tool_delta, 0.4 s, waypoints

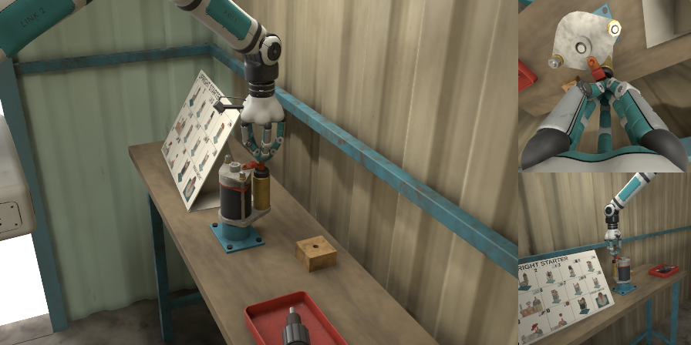R 7 544 1166, 1 100 0, 83 -1 55, 0, tips 0 -8 147, 10 -4 150, 3 3 149, -5 10 148, -7 -1 150. Camera 757, 0 45 89, 100 0 0

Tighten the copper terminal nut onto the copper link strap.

R499499511501500598523t500520486i467512474m481475476r517474477l532508475
